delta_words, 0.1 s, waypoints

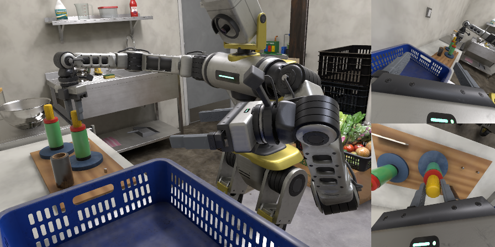R -433 318 1067, 0 100 0, 89 0 -45, 36. L 2 188 513, -88 16 45, 45 -5 89, 110. Base. Camera 522, -2 33 94, 100 6 0

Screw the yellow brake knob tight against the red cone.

R right 0 tipaway 0 open 28 L near 1 B500500500
